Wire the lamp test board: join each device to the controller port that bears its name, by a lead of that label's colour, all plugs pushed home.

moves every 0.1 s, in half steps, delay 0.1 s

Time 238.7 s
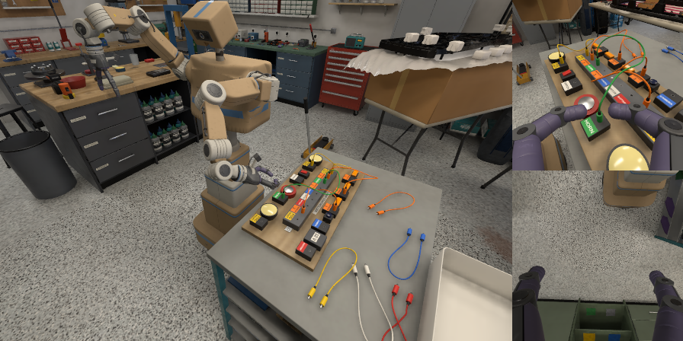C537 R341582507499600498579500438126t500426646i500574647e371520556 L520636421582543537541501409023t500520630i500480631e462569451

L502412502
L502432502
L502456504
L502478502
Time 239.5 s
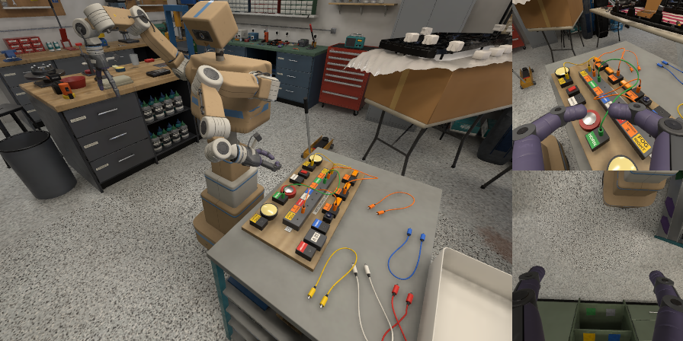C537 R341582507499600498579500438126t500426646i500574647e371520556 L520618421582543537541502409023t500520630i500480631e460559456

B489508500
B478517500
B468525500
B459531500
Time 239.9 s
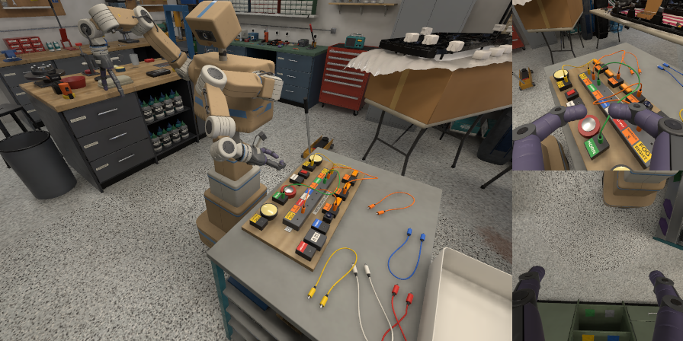C537 R347582509499600498579500439126t500426646i500574647e376520558 L527618423582543537541501409023t500520630i500480631e465559458

B453535500
B452536500
B453536500
B458533500
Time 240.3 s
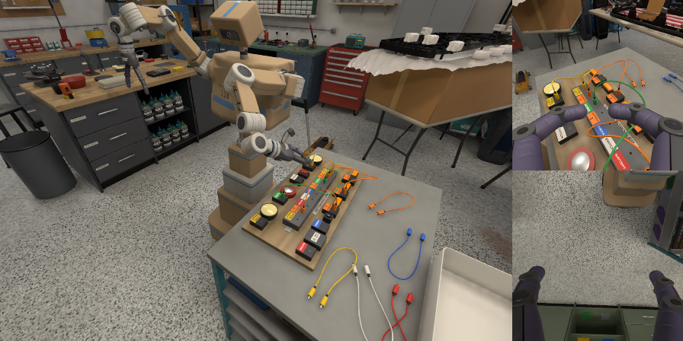C537 R371581516499600498579500438126t500426646i500574647e398520563 L551618429582543537541502409023t500520630i500480631e487559464

B466526500
B476518500
B488509500
hold
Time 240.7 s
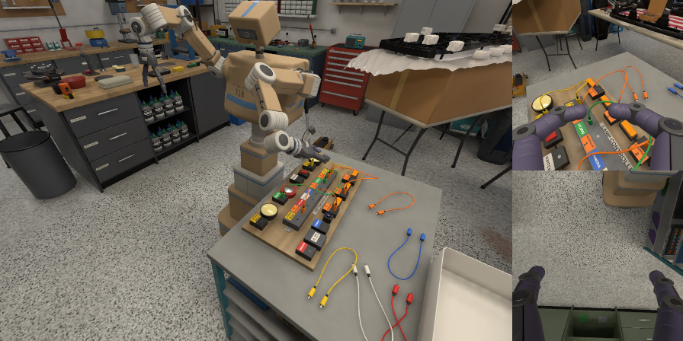C537 R387582519498600498579500438126t500426646i500574647e416520567 L567618433582543537541502409023t500520630i500480631e505559468

hold
hold
hold
hold
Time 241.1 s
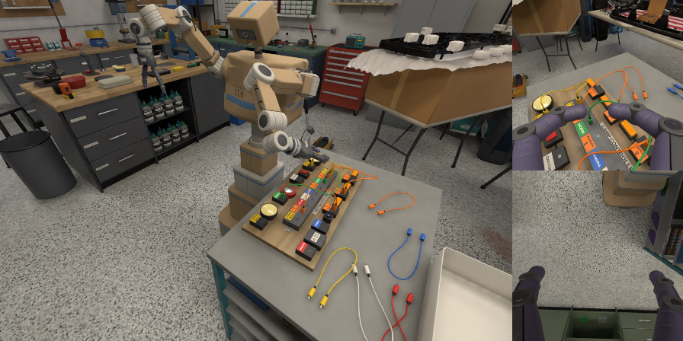C537 R386582519499600498579500438126t500426646i500574647e417520567 L566618433582543538541502409023t500520630i500480631e506559468

hold
hold
hold
hold
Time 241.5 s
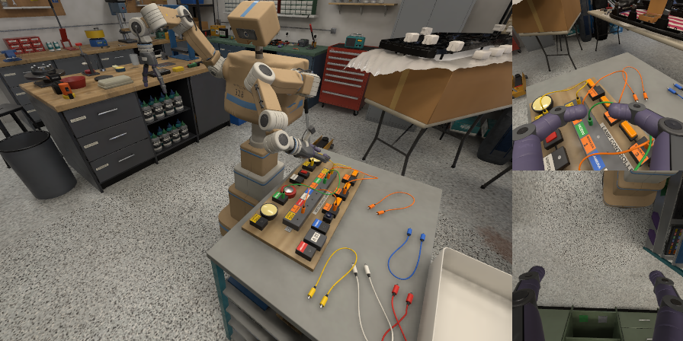C537 R387582519499600498579500438126t500426646i500574647e417520568 L566618433582543537541502409023t500520630i500480631e506559468

hold
L526496497495500509500
L553496491490500517500
L581494486487500526500
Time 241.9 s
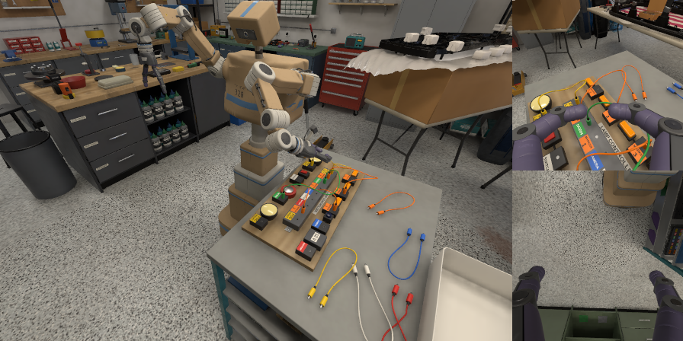C537 R387582519499600498579500438126t500426646i500574647e417520568 L569618432581547536541501409023t500520630i500481631e507558468

L595494484481500534500
L603494483478500540500
L609494483474500545500
L609494481473500547500
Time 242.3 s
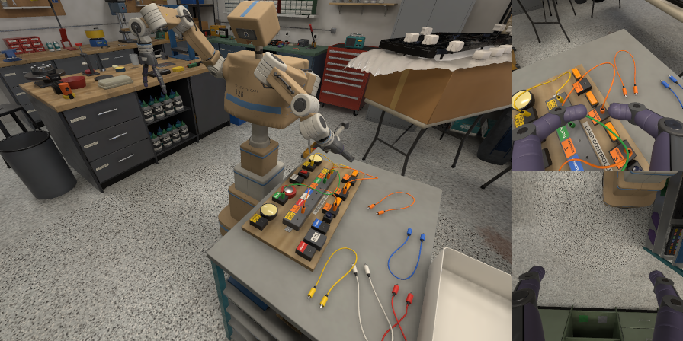C537 R387582519499600498579500438126t500426646i500574647e417520568 L591618428563573528542499409023t500520630i500481631e520546461

L609494481473498551500
L609504483473498553500
L605518483471498551500
L595540486471498551500
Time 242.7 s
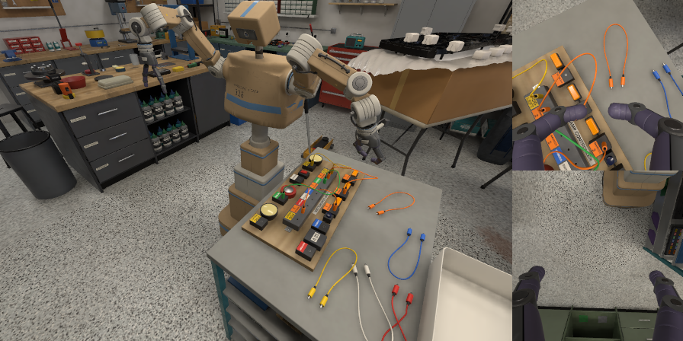C537 R387582519499600498579500438126t500426646i500574647e417520568 L610620424535592515544498410023t500520630i500481631e542535455

L581562490471498551500
L560582494473498551500
L538594498475498551500
L522602500477498549500
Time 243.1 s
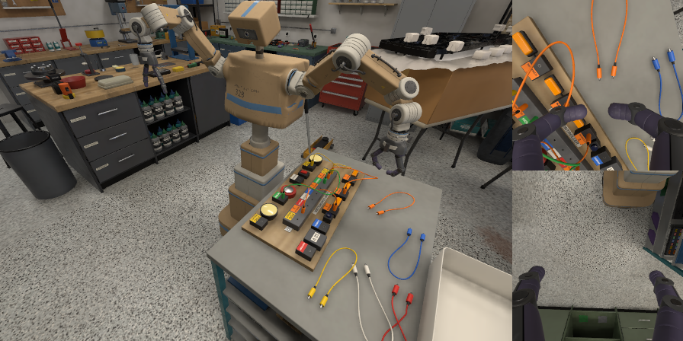C537 R387582519499600498579500438126t500426646i500574647e417520568 L624634421499600497546498411023t500520630i500481631e579535455

L512604501478496544500
L506600501482496536500e603606522
L504594504485498530500e576618516
L504576504490500517500e549600511
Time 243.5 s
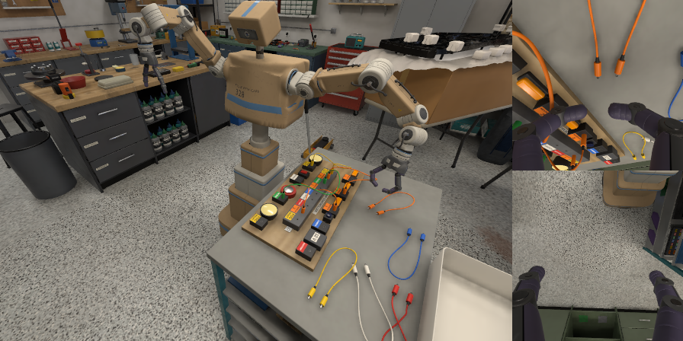C537 R387582519499600498579500438126t500426646i500574647e417520568 L626656420470594484548500413023t500520630i500481631e607553459

L504554504e525564508
L502526502
hold
hold
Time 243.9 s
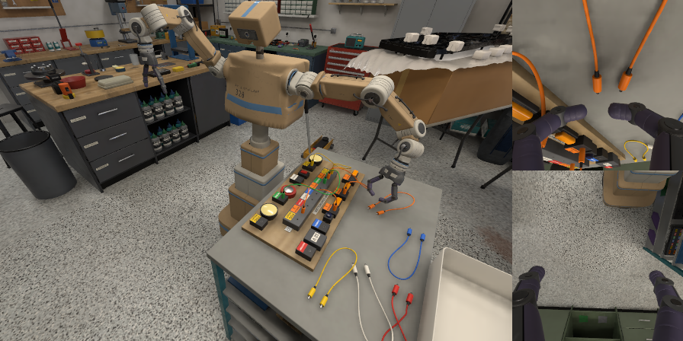C537 R387582519499600498579500438126t500426646i500574647e417521567 L627666420465592481548500412023t500520630i500480631e614568461

hold
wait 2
L498498504
hold
L498496504
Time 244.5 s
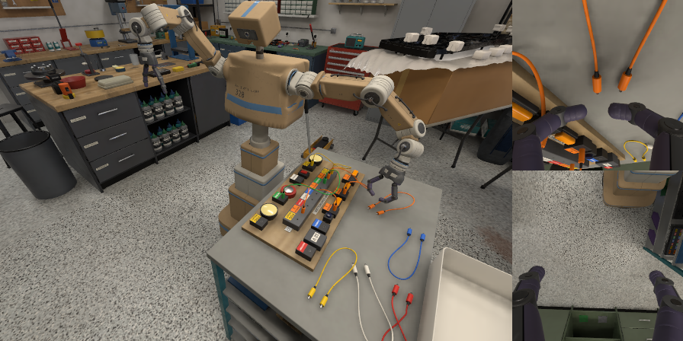C537 R387582519499600498579500438126t500426646i500574647e417521567 L627666421466592481548500412023t500520630i500480631e614568461

hold
hold
hold
L509514507
L519534512
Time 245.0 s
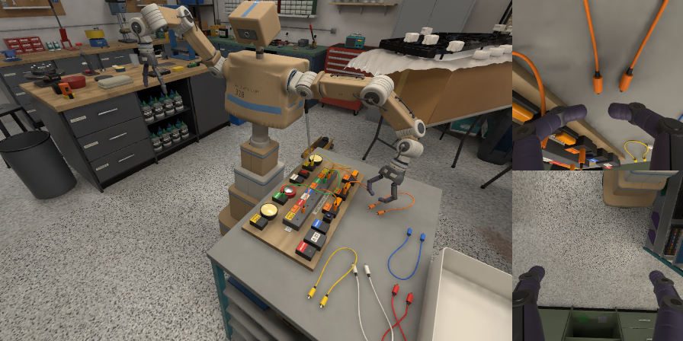C537 R387582519499600498579500438126t500426646i500574647e417521567 L627666421466592481548500412023t500520630i500480631e614567461

L522544516
L517542512
L509534507
L502528504
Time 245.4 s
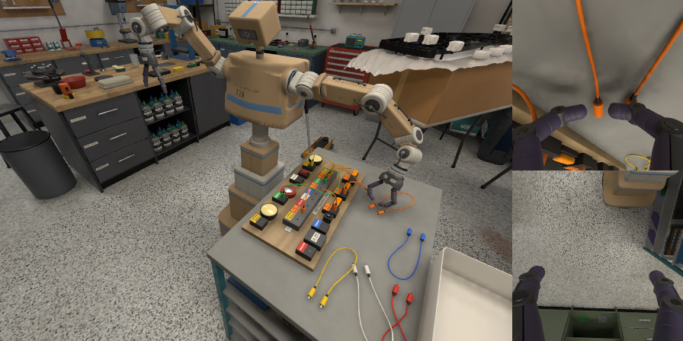C537 R387582519499600498579500438126t500426646i500574647e417521567 L631676423465592481548500412023t500520630i500481631e618576464

L494518499
L483508494
L477500492
L479498492
